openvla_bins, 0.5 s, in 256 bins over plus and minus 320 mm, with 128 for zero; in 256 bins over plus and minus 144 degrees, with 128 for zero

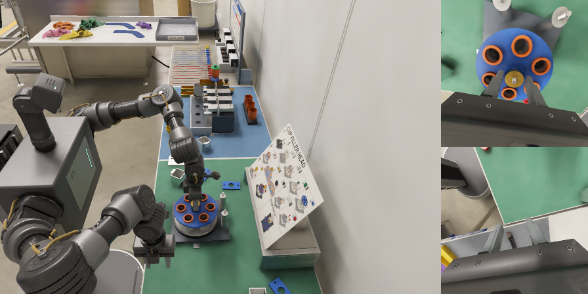R -189 353 900, -3 77 63, 100 1 4, 48. L -100 225 1198, -3 77 64, 8 64 -77, 46. Base. Camera 1869, 3 -77 -64

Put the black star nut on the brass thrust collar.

128 128 128 128 128 128 112 113 114 125 128 124 125 146 128 128 128
